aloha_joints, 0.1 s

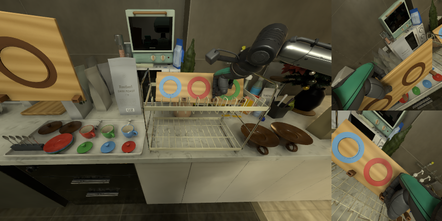R joints 112 60 -86 115 71 -79 56, 524 -195 259, 7 0 -100, 100 0 7, 0, tips 21 44 80, 17 51 126, 6 43 74, -10 40 66, -22 39 59. L joints 148 78 -85 99 94 -104 21, 387 400 473, 8 1 -100, -100 0 -8, 2, tips 15 -37 125, 20 -55 125, 4 -53 124, -12 -50 120, -27 -55 108. Torso joints 261. Base. Head 0 30. Camera 138 1 471, 81 0 -59, 0 -100 0
[2.590, 1.361, -1.490, 1.721, 1.643, -1.823, 0.365, 0.02, 0.015, -0.037, 0.125, 0.020, -0.055, 0.125, 0.004, -0.053, 0.124, -0.012, -0.050, 0.120, -0.027, -0.055, 0.108, 1.948, 1.050, -1.503, 2.001, 1.231, -1.375, 0.979, 0.00, 0.021, 0.044, 0.080, 0.017, 0.051, 0.126, 0.006, 0.043, 0.074, -0.010, 0.040, 0.066, -0.022, 0.039, 0.059, 0.261, 0.000, 0.000, 0.000, 0.001, 0.519]

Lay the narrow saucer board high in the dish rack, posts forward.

[2.591, 1.357, -1.489, 1.718, 1.644, -1.825, 0.366, 0.00, 0.018, -0.067, 0.112, 0.020, -0.039, 0.118, 0.005, -0.045, 0.120, -0.012, -0.047, 0.118, -0.027, -0.055, 0.108, 1.954, 1.031, -1.494, 1.969, 1.313, -1.433, 0.951, 0.00, 0.021, 0.044, 0.080, 0.019, 0.042, 0.123, 0.006, 0.044, 0.075, -0.010, 0.040, 0.066, -0.022, 0.039, 0.059, 0.261, 0.000, 0.000, 0.000, 0.002, 0.521]
